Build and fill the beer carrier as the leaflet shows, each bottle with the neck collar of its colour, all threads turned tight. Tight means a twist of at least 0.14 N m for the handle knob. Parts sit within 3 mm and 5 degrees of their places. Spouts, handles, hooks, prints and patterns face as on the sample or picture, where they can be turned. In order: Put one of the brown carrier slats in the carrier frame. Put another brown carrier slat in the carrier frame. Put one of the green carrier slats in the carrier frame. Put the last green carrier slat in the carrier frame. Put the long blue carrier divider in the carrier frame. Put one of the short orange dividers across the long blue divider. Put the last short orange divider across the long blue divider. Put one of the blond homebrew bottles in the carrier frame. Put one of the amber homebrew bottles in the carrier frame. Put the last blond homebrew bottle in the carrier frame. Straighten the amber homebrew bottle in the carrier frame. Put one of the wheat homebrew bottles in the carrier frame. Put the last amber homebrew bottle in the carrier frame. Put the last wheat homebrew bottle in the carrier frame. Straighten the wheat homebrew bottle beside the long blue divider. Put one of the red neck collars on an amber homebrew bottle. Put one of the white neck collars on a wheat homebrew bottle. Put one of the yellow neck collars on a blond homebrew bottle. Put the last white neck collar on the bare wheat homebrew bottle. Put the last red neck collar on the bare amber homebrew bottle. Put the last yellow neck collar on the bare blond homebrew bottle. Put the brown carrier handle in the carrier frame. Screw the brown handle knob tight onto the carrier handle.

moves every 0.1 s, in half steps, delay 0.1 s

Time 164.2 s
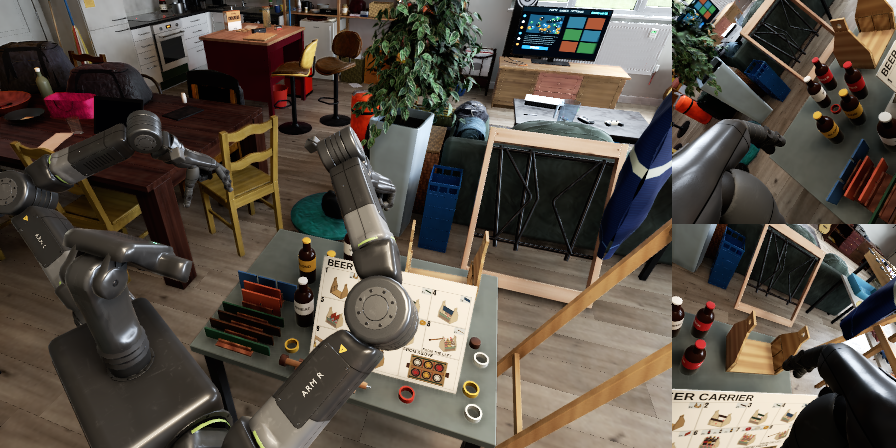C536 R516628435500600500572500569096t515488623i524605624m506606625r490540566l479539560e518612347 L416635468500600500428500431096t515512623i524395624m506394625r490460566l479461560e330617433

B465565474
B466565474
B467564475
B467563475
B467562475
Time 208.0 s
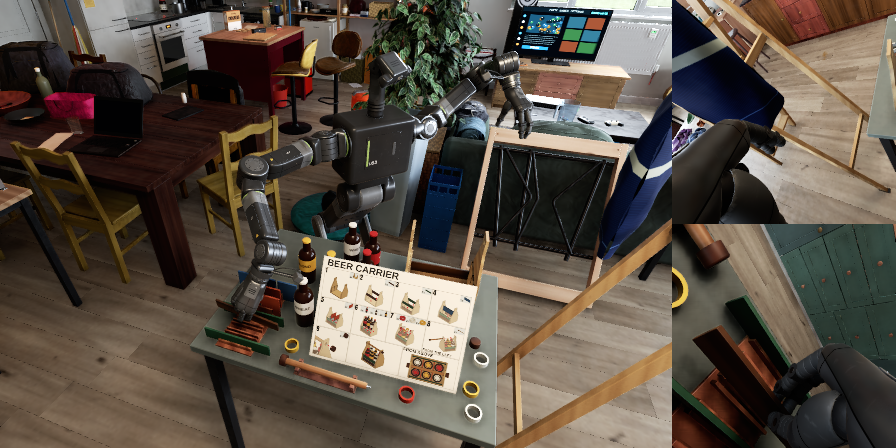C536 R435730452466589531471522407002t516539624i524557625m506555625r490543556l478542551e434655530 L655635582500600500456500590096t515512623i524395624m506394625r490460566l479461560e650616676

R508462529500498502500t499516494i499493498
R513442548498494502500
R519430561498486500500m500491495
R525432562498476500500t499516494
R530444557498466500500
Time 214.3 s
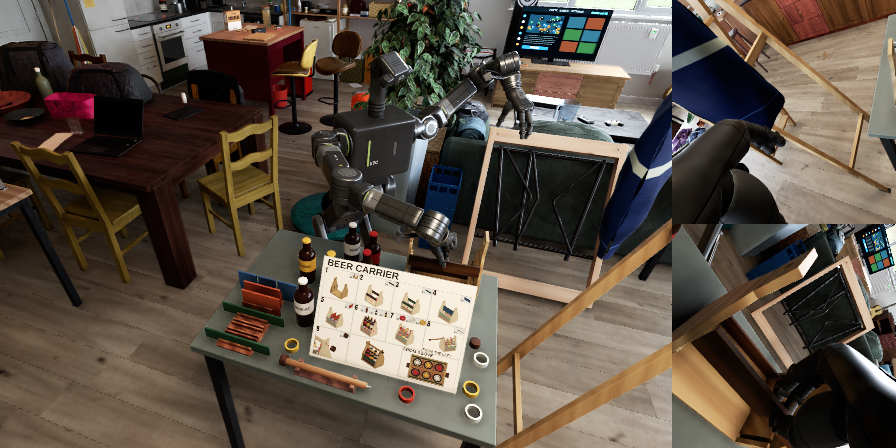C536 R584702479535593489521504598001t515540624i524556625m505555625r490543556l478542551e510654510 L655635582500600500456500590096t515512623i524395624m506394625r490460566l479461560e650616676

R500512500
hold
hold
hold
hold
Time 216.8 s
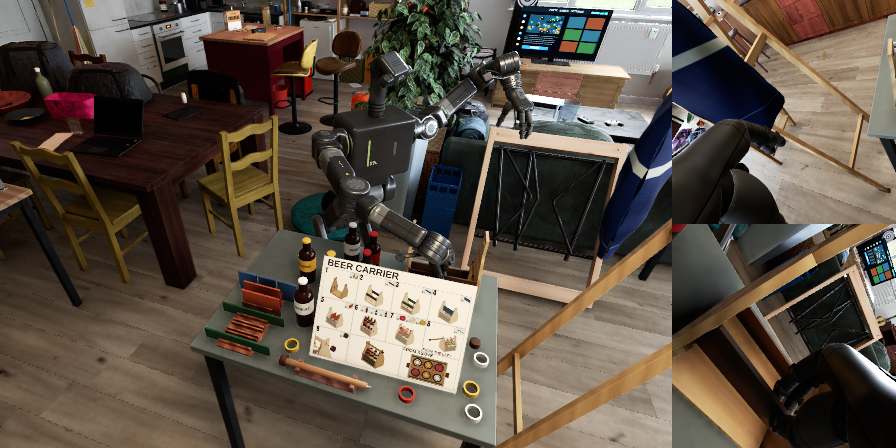C536 R586718481534594493518501598001t515539624i524556625m506554625r490543556l478542551e514663512 L655635582500600500456500590096t515512623i524395624m506394625r490460566l479461560e650616676

R497504493
R498504500
R499504506e494494497
R498504502
R497506493
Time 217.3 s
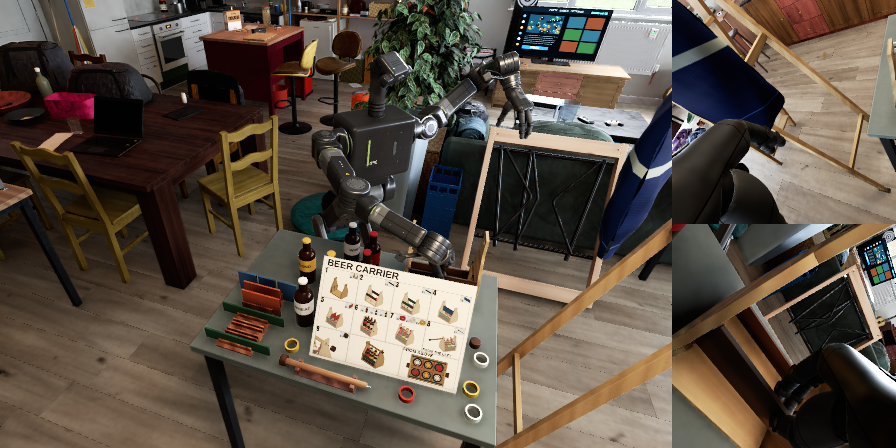C536 R586718481534594492518502598001t514539624i523556626m506554625r490543556l478542551e514663511 L655635582500600500456500590096t515512623i524395624m506394625r490460566l479461560e650616676

R497508495
R498510502
R498510502500500502500
hold
hold
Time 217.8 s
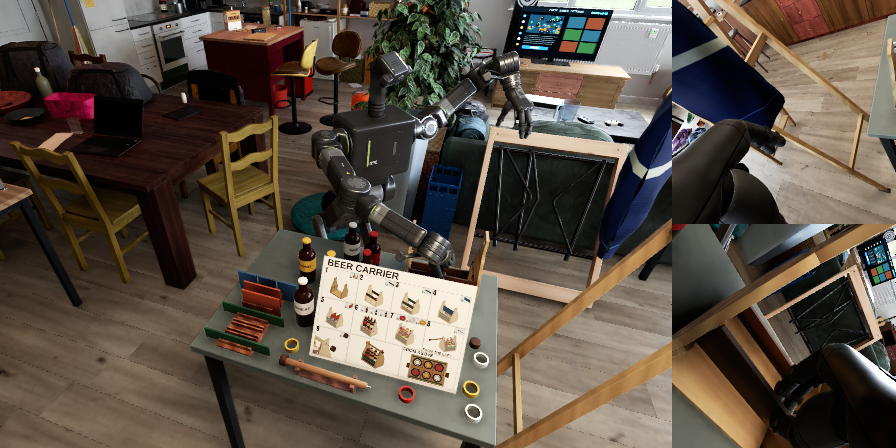C536 R586718481534594492518502598001t514539624i523556626m506554625r490543556l478542551e514662512 L655635582500600500456500590096t515512623i524395624m506394625r490460566l479461560e650616676

R498500500
R498492500
R498492500
hold
hold
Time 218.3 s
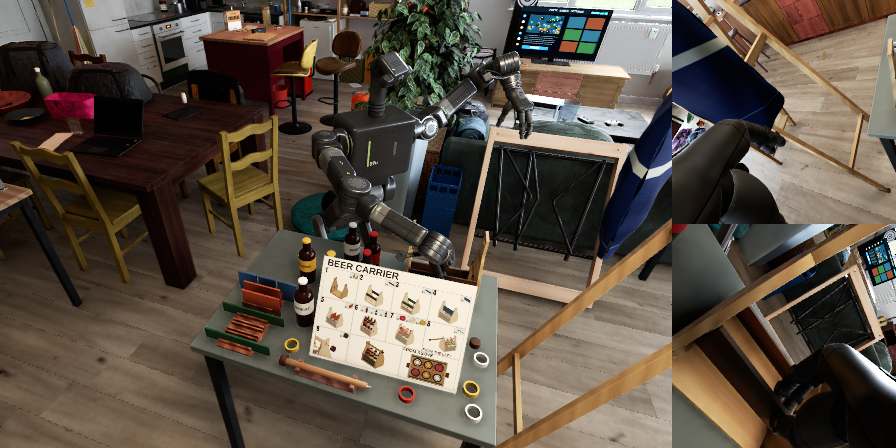C536 R586718481533594492517502598001t514539624i523556626m506554625r490543556l478542551e514662512 L655635582500600500456500590096t515512623i524395624m506394625r490460566l479461560e650616676

hold
R498498500500498498500
R496500499
R496500499500498498500
R496500499500498498500
R496502499
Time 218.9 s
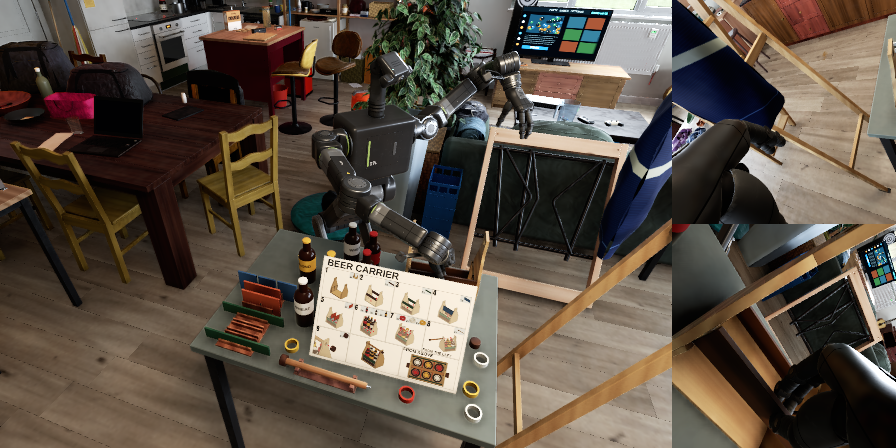C536 R585718481534594493516502599001t514539624i523556626m506554625r490543556l478542551e515662512 L655635582500600500456500590096t515512623i524395624m506394625r490460566l479461560e650616676

R496502499
R498502502
R499502506
R498502502
R495502495
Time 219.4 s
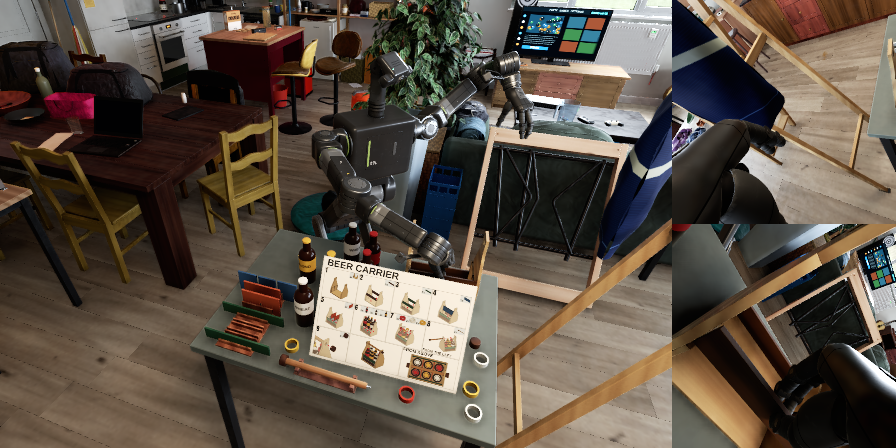C536 R586718481535593493516501599001t514539624i523556626m506554625r490543556l478542551e514663512 L655635582500600500456500590096t515512623i524395624m506394625r490460566l479461560e650616676

R496504497
R499504504t501516494
R497506504
R496508499
R496508497
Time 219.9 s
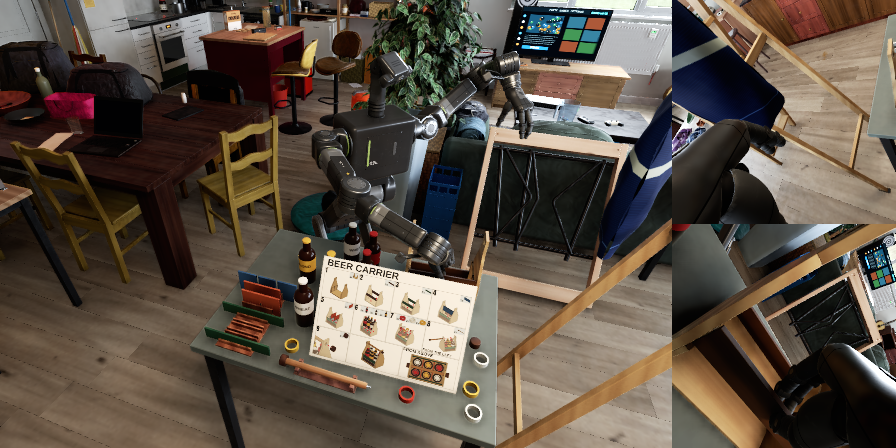C536 R585719481535593493516501599001t514539624i523556626m506554625r490543556l478542551e514663512 L655635582500600500456500590096t515512623i524395624m506394625r490460566l479461560e650616676

R498508498500500500500
hold
hold
R496500499
R496492499
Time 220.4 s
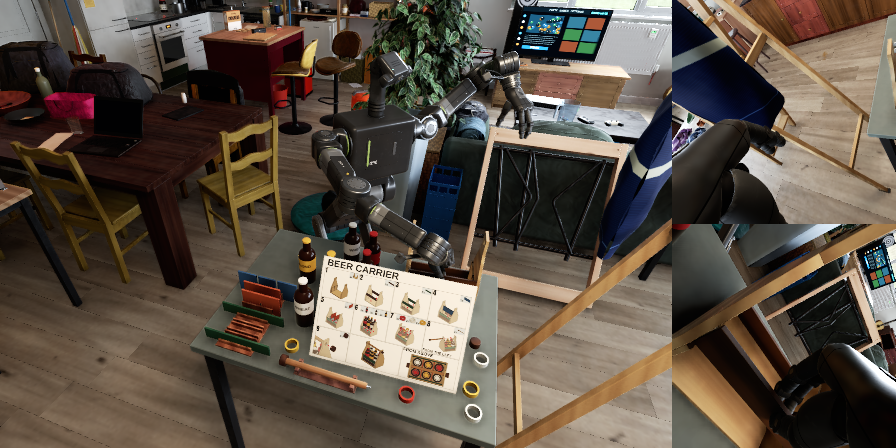C536 R585719481536593493516501599001t514539624i523556626m506554625r490543556l478542551e515663512 L655635582500600500456500590096t515512623i524395624m506394625r490460566l479461560e650616676

R498492500
R498492500
hold
R498496502
hold
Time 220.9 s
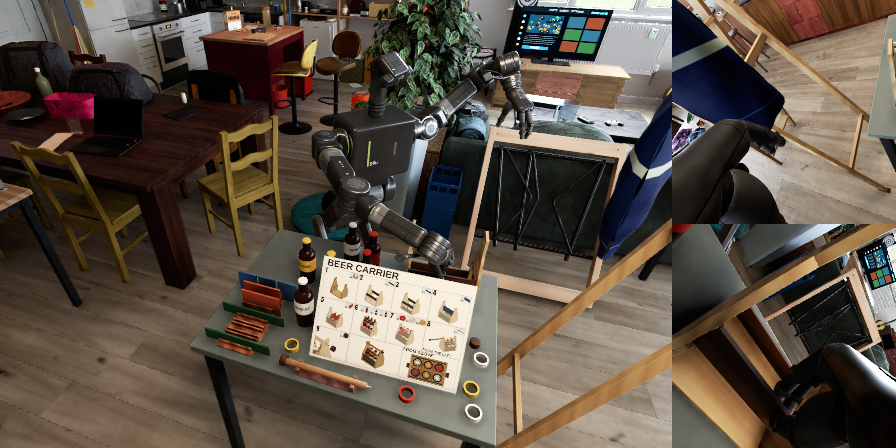C536 R585718481535593493516501599001t514539624i523556626m506554625r490543556l478542551e514662511 L655635582500600500456500590096t515512623i524395624m506394625r490460566l479461560e650616676

hold
R498500500502500500500
R500502500504500499500
R500502500504500499500
R498502500504500499500
R500502502
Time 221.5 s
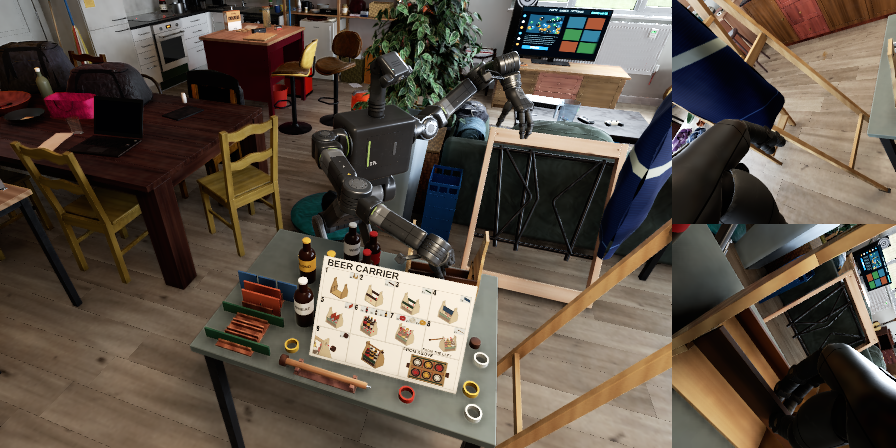C536 R586718481536593495516499599001t514539624i523556626m506554625r490543556l478542551e516663512 L655635582500600500456500590096t515512623i524395624m506394625r490460566l479461560e650616676

R500502502
R498502498
R497502495
R498500500
R499500506
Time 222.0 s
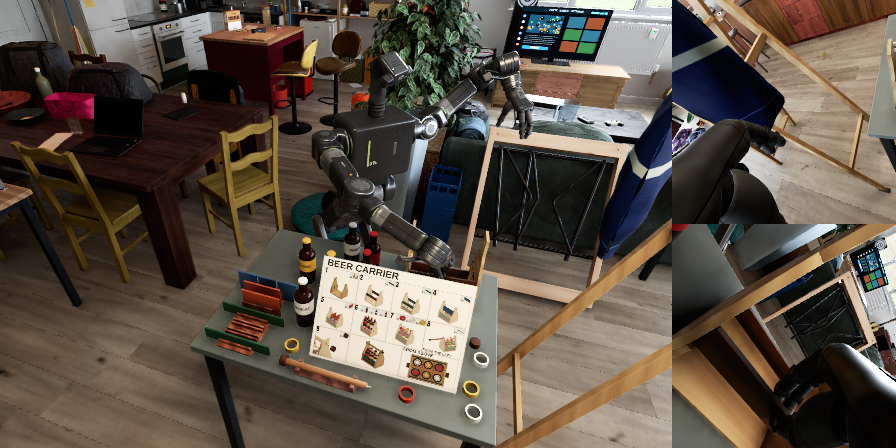C536 R586719481536593496516498599001t514539624i523556626m506554625r490543556l478542551e518664513 L655635582500600500456500590096t515512623i524395624m506394625r490460566l479461560e650616676

R498500502
R495500495
R496502497
R498504502
hold
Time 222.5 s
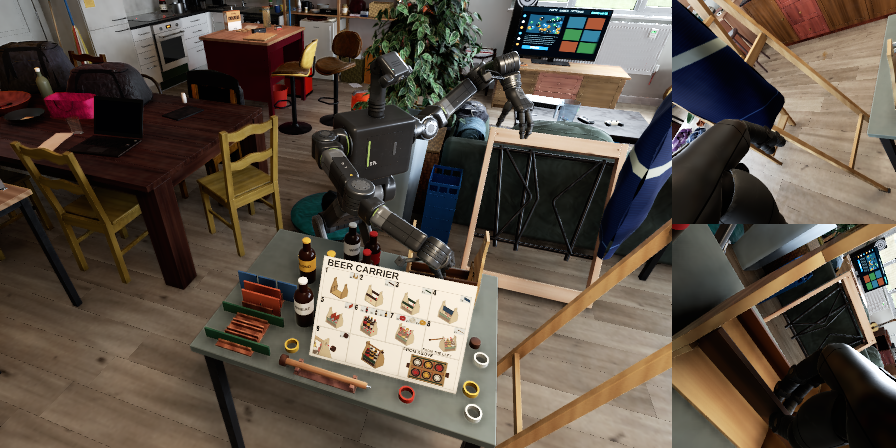C536 R586720481536593496516498599001t514539624i523556626m506554625r490543556l478542551e518665513 L655635582500600500456500590096t515512623i524395624m506394625r490460566l479461560e650616676

hold
hold
R498512502498500502500
R498526502
R500536502498500502500
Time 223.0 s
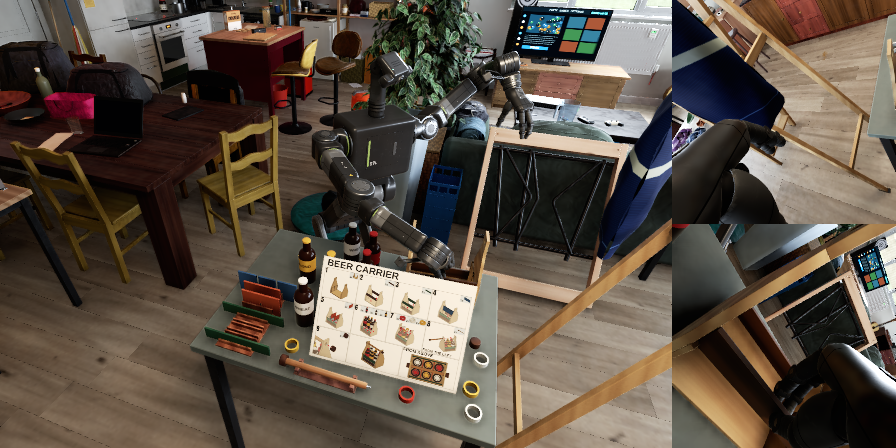C536 R586721481535593496516498599001t514539624i523556626m506554625r490543556l478542551e518665513 L655635582500600500456500590096t515512623i524395624m506394625r490460566l479461560e650616676

R498538502
R498538502498500502500
R498538502496500501500
R500538502
R498536502
